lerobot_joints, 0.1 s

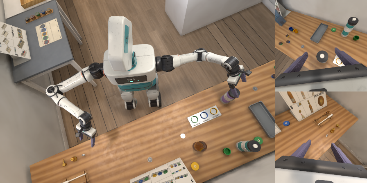R joints 96 68 -92 121 -120 88 84, 504 -366 221, 48 -28 -83, -50 -86 0, 90. L joints -39 54 86 111 -126 103 23, 228 719 280, 35 46 -81, 80 -59 1, 120. Torso joints 368. Base. Camera 584 133 1389, -34 -9 -94, 6 99 -12
{"right_j1.pos": 96.0, "right_j2.pos": 68.1, "right_j3.pos": -92.2, "right_j4.pos": 121.2, "right_j5.pos": -120.1, "right_j6.pos": 87.7, "right_j7.pos": 83.5, "right_grip.pos": 70, "left_j1.pos": -39.2, "left_j2.pos": 53.6, "left_j3.pos": 86.4, "left_j4.pos": 111.3, "left_j5.pos": -126.0, "left_j6.pos": 103.3, "left_j7.pos": 22.9, "left_grip.pos": 94, "t1.pos": 368.1, "forward.pos": 0.0, "left.pos": 0.0, "turn_left.pos": 0.0}

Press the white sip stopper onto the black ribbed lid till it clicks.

{"done": true}
